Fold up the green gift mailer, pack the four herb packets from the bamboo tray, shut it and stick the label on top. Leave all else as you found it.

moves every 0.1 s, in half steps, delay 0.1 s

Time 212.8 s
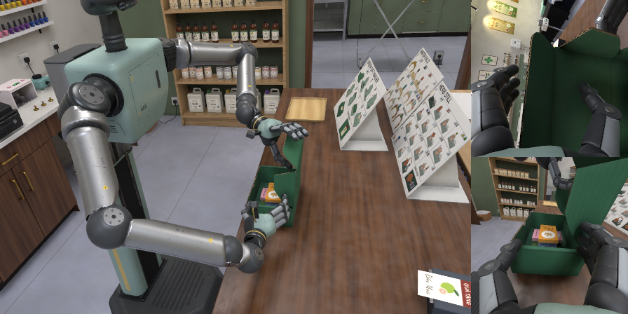C532 R509684465528505596595482473095t500443645i523556647m500556647r477555647e419634397 L533648485557525422470595509098t500558645i523443647m500443647r477439646e503609616

L494492501517502537500r500502500
L494494501517502537500
L496494502518502535500
Ri500500499 L496494502518500535500e512446470
L496496502517500537500
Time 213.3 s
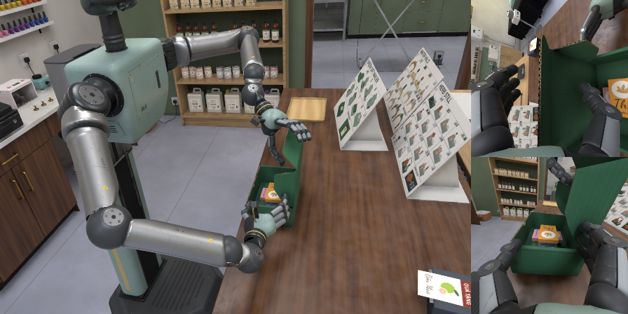C532 R509684465528505596595482473095t500443645i523556647m500556647r477555647e419634397 L532646485541556428440576524099t500559645i523442647m500442646r477442646e506590613

Rr500501500 L496494502517502537500
Rt500493499 L495496504518502535500
L497496505518502535500e507462466
L498496503518502535500
L498496503518500535500
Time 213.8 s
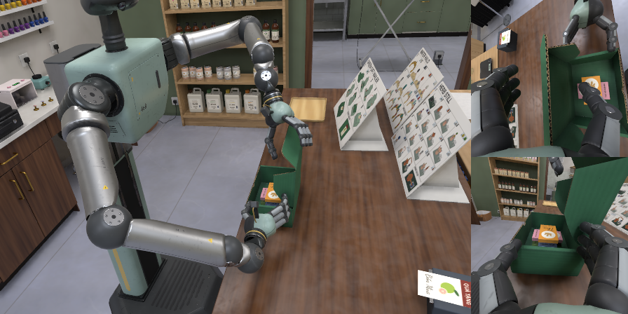C532 R509684465528505596595482473095t500443645i523556646m500556647r477555647e419634396 L530645486518577439419547536099t500559645i523442647m500442646r477442646e508580604

L498498503517500534500
L500498504517502534500
L499500506517502534500
L500500504516502536500
L500500504517502534500
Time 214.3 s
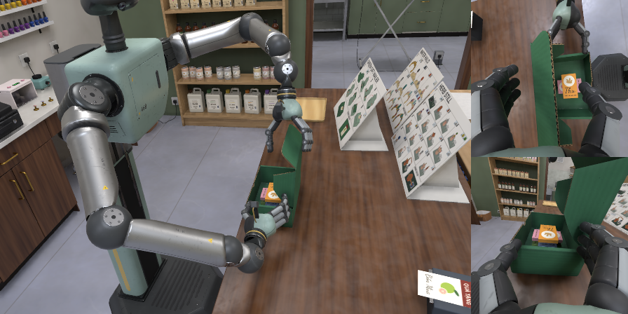C532 R509684465528505596595482473095t500443645i523556646m500556647r477555647e419634396 L529646488490587452410512541099t500559645i523442647m500442646r477442646e509577593

L500500504517502534500
L498500503517502534500
L497500505517502534500e496484422
L497500505517502534500
L497500505515502533500e484480401
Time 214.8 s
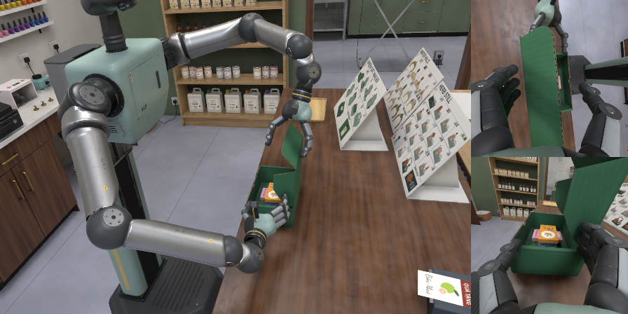C532 R509684465528505596595482473095t500443645i523556646m500556647r477555647e419634396 L528646489461585466412476542099t500559645i523442647m500442646r477442646e509573573

L499500502511500521500
L501498503505500508500
Rr500501499
hold
hold
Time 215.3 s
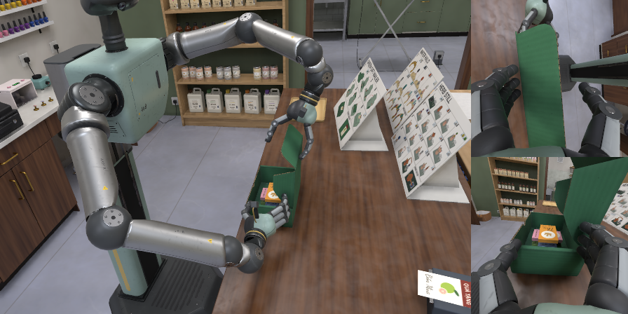C532 R509684465528505596595482473095t500443645i523556646m500556647r477555646e419634396 L528645489452583470415466540099t500559645i523442647m500442646r477442646e507571564

Rr500501500
hold
Ri500500501 L497502501
hold
hold
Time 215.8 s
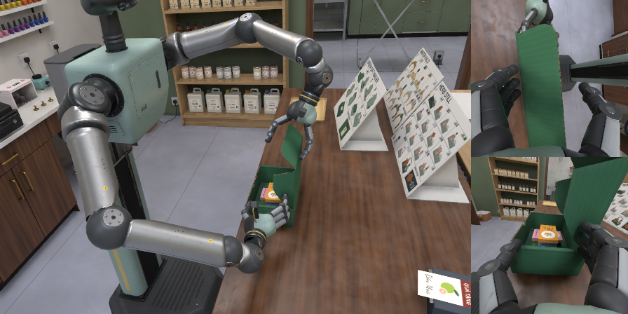C532 R509684465528505596595482473095t500443645i523556647m500556647r477556646e419634396 L528646489452583470415466540099t500559645i523442647m500442646r477442646e507571564

Rr500501501
hold
Ri500500499 L487502506
L457508516499500502500
L436514524496498502500
Rr500500499 L433524524e513532581
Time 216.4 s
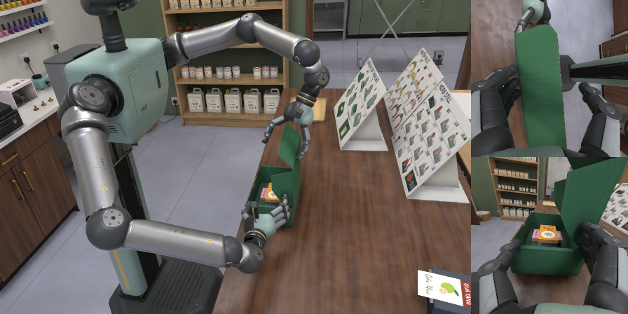C532 R509684465529505596595482473095t500443645i523555646m500556647r477556647e419634396 L522647491452582470415465540100t500559645i523442647m500442646r477441646e510575575

L440534521494498501500
L448540515491498499500
L464538513491498499500r500503501
Rt500494498 L481522507r500504501
Rr500500501
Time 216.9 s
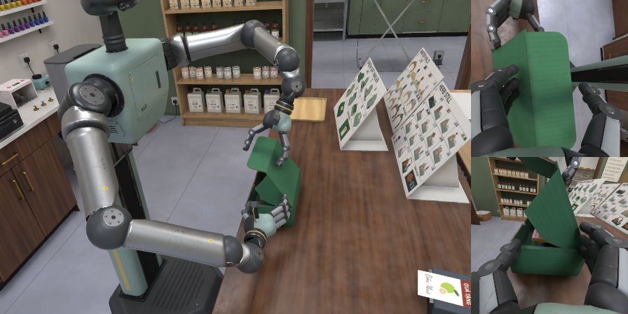C532 R509684465528505596595482473095t500443645i523556646m500556647r477556646e419634396 L510656495454581464414469541100t500559645i523442647m500442646r477440646e511584589

Lr500504501
hold
L500502500499500502500t500498500i500503500m500503500r500502501
L503504499498500499500t500494500i500506500m500507500r500501500
Rt500494499r500499500 L506508499497500498500t500491500i500509500m500510500
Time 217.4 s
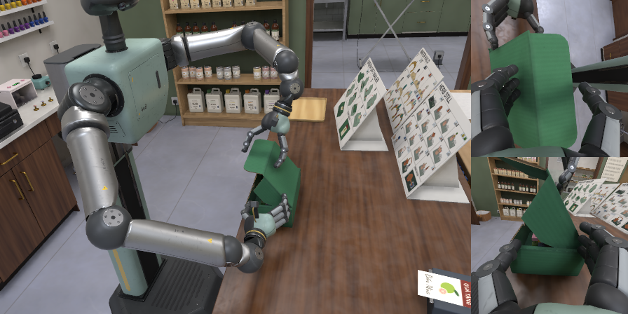C532 R509684465529505596594482473095t500443644i523556646m500556647r477556647e419634396 L510656495454581463414469541098t500559645i523444647m500443646r477442647e511584590

L506510499t500489500i500511500m500511500
Rt500494500 L506510499498500499500i500505500m500505500
L507510497497500498500t500504500i500505500m500501500
L507512497t500500501i500501500m500502501r500504501
L507512497498500499500t500497501i500503500m500503501r500505501
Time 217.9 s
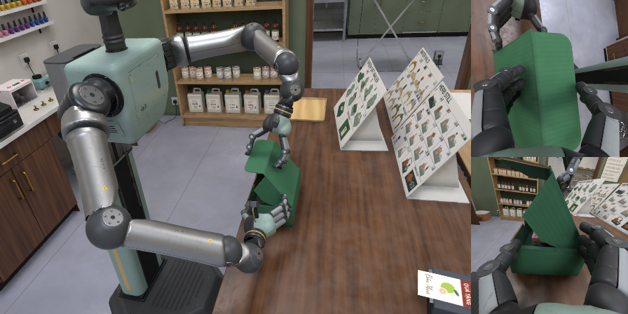C532 R509684465529505596594482473095t500443645i523556646m500556647r477556647e419634396 L511658494456581461413473542086t500555645i523454647m500452646r477441646e511586590

L504508498498500499500t500492501i500503500m500504500
Li500504500
L500502500t500494500m500504500r500505500
Lt500495500i500503500m500504500
Lr500505500
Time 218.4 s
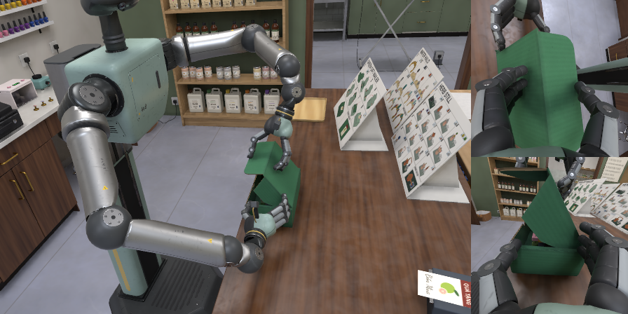C532 R509684465528505596595482473095t500443645i523556646m500556647r477556647e419634396 L512660493456581460413474542077t500551646i523458647m500456647r477446647e511586590

Lt500495500i500503500m500504500r500505501
Lt500495500i500503500m500504500r500505501
L497506501496498495500t500495500m500504500r500506501
L492518495489498484500t500496500i500502500m500504500r500506500
L487526490484498476500t500495500i500502500m500503500
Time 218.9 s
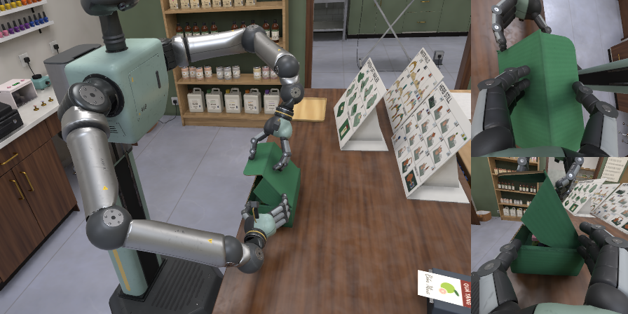C532 R509684465528505596595482473095t500443645i523556646m500556647r477556647e419634396 L512661493461582457412480542069t500548645i523461647m500461647r477451647e511588593

L490530486482496472500i500503500m500503500r500504500
Rr500499500 L494532487482496472500t500495500i500503500m500503500r500504500e492524535
L505538492485498472500t500494500i500503500m500503500e496520526
L516536493487498475500i500503500
Rt500494499 L522528495m500502500
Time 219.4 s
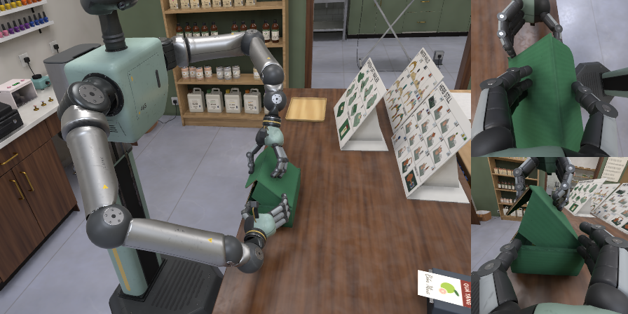C532 R509684465528505596595482473095t500443645i523556646m500556647r477556647e419633397 L512670490482582445409508542064t500546645i523465647m500465647r477455647e509594601

L523518493499500497500r500502500
R497518501 L521516492501500503500t500498500i500492500m500493500r500503500
L517516496500500500500i500491500m500492500r500501500
Rt500495499 L507514500497498493500r500501500
hold
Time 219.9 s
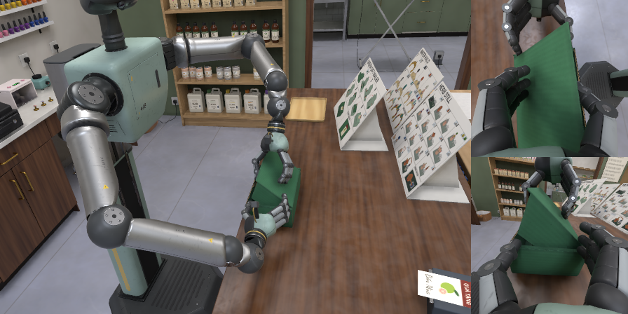C532 R509684465528505596595482473095t500443645i523556646m500556647r477555647e420633397 L516674488482581445410509542069t500547645i523459647m500460647r477456647e510596599

L501504503499500497500t500497500
Lt500496500r500502500
hold
L500500500r500503500
Lt500495499
L502500501
Lr500504500
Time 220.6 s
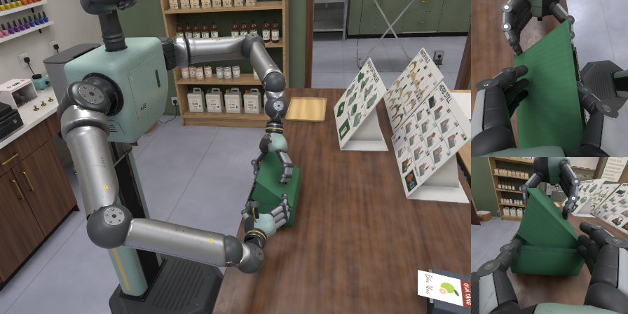C532 R510684465528505596595482473095t500443645i523556646m500556647r477556647e419633397 L515674488484581444410511541071t500546645i523457647m500458647r477455646e509597600

Lt500495500
L502502501
L502506501498500496500r500505500
Rt500496499 L501510503497500493500
L491514506494500487500
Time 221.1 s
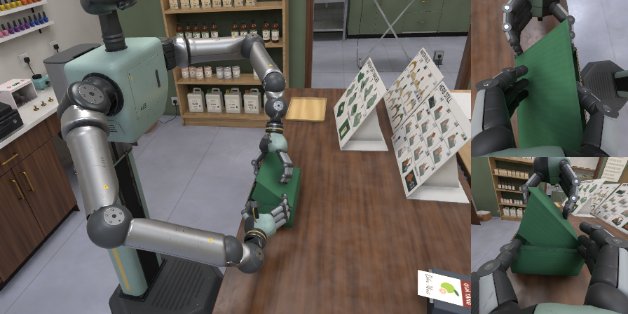C532 R510684465528505596595482473095t500443645i523556646m500556647r477556647e419633397 L515674488485581444410512541069t500545644i523457647m500458647r477456646e509597600

L480520509492500483500
Rt500496500 L478524510492500483500r500505501
L480522509493500484500
R496516500 L487514506r500510501
Lt500497501r500513500
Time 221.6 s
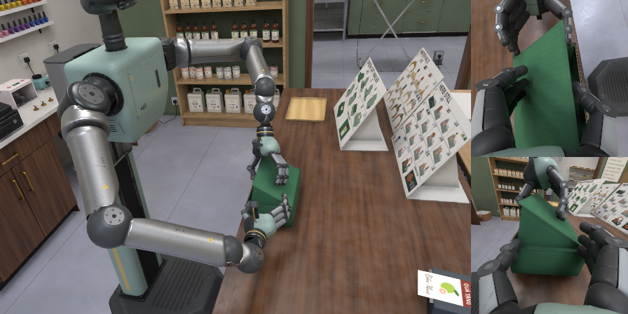C532 R509684465528505596595482473095t500443645i523556646m500556647r477556646e419633397 L512678490498578438413529539068t500544645i523457647m500458647r477450647e507601607

Lr500515500
Lr500516500
Lt500497500r500517499
L496508502503502507500r500519499
L497510501504500512500r500520499
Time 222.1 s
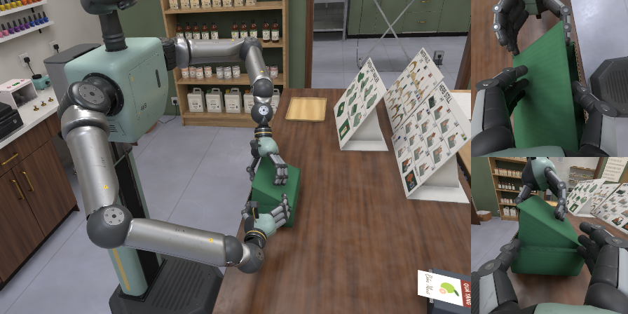C532 R509684465528505596595482473095t500443645i523556646m500556647r477556647e419633397 L512679490498578438413529540069t500544645i523457647m500458647r477451647e507601607

L499512502507500516500r500520499
Rt500496499 L499514502508500517500r500521499
L499514502506500513500r500522498
hold
Lt500495499r500523498
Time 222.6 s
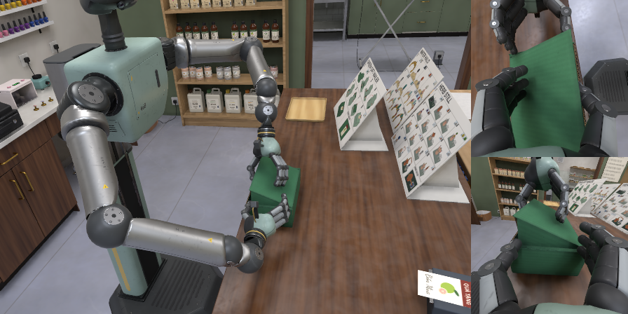C532 R509684465528505596595482473094t500443645i523556646m500556647r477556646e419633397 L512679490493580440411522540071t500546645i523457647m500458647r477453646e508601605

Lt500494499
Rt500495499 L494514506504500509500r500524499
Rr500498501 L477510514506500513500t500493499r500524499
L457506527508500517500t500493499r500525498e499494506
L447500536507500519500t500493500r500528498e496488518
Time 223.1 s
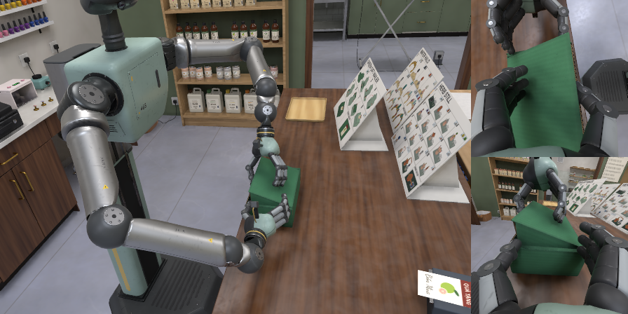C532 R509684465528505596595482473095t500443645i523556646m500556647r477556647e419633397 L510679491491580441411520541070t500546645i523457647m500458647r477454647e508601605

L448496534506500518500t500496500e495494520
L454504525504500512500t500502501r500507500
L460516515r500500501
Rt500496500 L471522508t500504500r500494501
Rr500499500 L483518504r500491501
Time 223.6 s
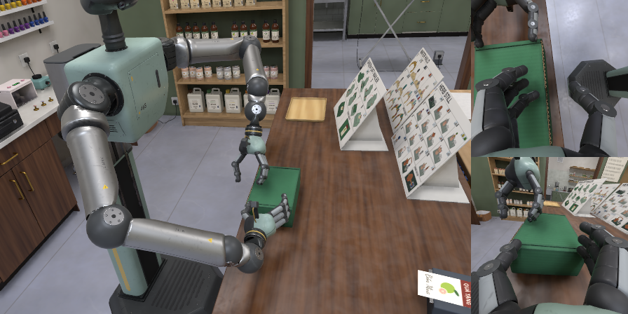C532 R509684465528505596595482473095t500443645i523556646m500556647r477555647e419633397 L497681498484581444409510541068t500543645i523457647m500458647r477474646e506602610

L492514502r500489501
L496516502r500487502
L499516502r500486502
Rr500498499 Lr500484502
R497518501 Lr500482502
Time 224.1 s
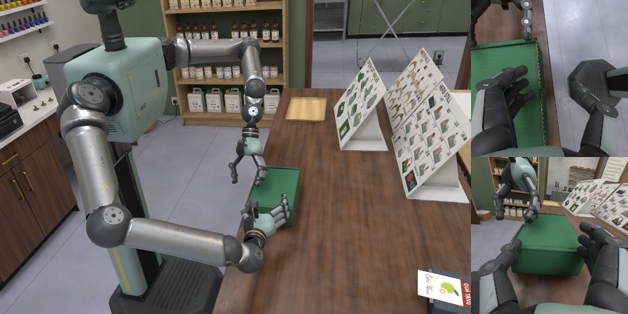C532 R509684465528505596595482473094t500444645i523556646m500556647r477556647e419633397 L495682498485581444409511541070t500545645i523457647m500458647r477469644e506602611

Lr500481503
Rt500495499 Lr500479503
Lr500477503
R497516501t500497500i500498501m500499500r500496501 L506510499t500498500i500501500m500501500r500491504
R490498489491498492500t500503500i500494501m500496500r500493501 L507488504502504501500t500495500i500505500m500505500r500501503
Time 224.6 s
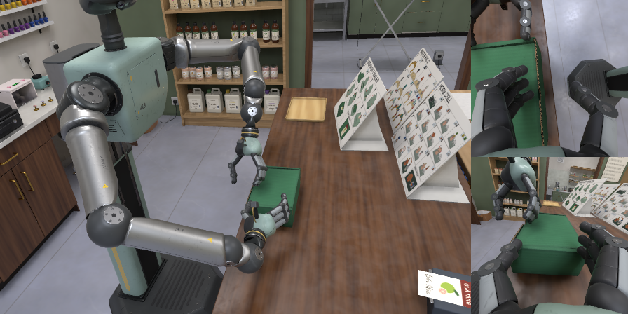C532 R509684465528505596595482473094t500444645i523555646m500555647r477555646e420633397 L495682498485581444409511541069t500545645i523457647m500458647r477465645e506602611

R482478477486494489500t500507500i500491500m500493500r500490501 L507462511501508498500t500491500i500508500m500508500r500504501
R476472478480488483500t500510500i500489500m500490500r500488500 L505456526498518492500t500489501i500511500m500511500r500505500
R470476488476484478500t500509500i500489500m500489500r500488500 L501472543497526486500t500489500i500511500m500511500r500506499
R468484494474484477500t500507500i500489500m500489500r500488500 L501486552499530483500t500495500i500505500m500505500r500505500e487476532
R472488496475484480500t500506500i500488500m500489500r500489500 L503490552499532483500t500495500i500505500m500504500e489476529
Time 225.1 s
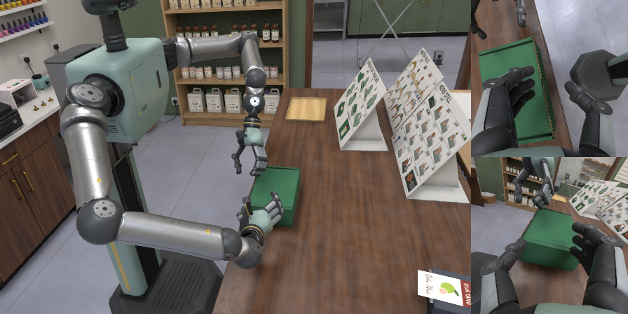C532 R503680460520519596593465488072t500454645i523541647m500543647r477539647e418621391 L497675507483583447420520556045t500533645i523469647m500470647r477470647e504596618

R474490493474482481500t500506500i500488500m500488500r500489500 L503492549499532483500t500495499m500503499r500503499e486482529
R472492492474482481500t500507500i500495500m500488500r500495500 L504494550499530483500t500499500i500501500m500502500r500501500e484484533
R472486492475482480500t500509500i500495500m500495500r500495500 L505490548497530482500t500498500i500501500m500501500r500501500
R469490493474482481500t500511500i500496500m500495500 L503492549499530483500
R472488492474484481500t500504499i500497499m500497499 L503490549500530481500t500499500
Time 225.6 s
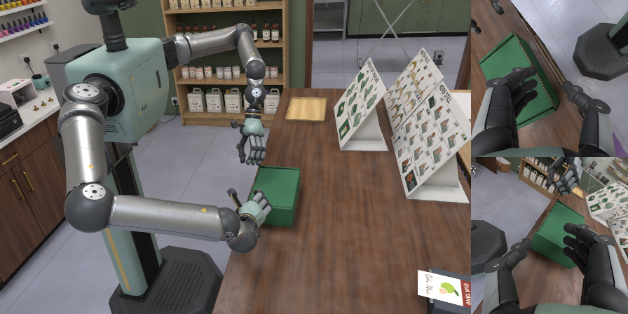C532 R495677458510539591584448513049t500463645i523530647m500530647r477529647e417610387 L499673520482585451444533576040t500530645i523472647m500472647r477472647e498591627

R473490495476484482500t500515496i500490498m500489498r500491498 L503492549499530483500
R473490495474482481500t500502500i500499500m500499500r500499500 L504492550499530483500
R473490495475482480500t500502500i500500501m500500501 L504492550500530481500r500499500
R471490494475482480500t500499502i500503501m500504501r500504501 L504492550498530480500
R471488494474482481500t500500501 L502492550499530483500
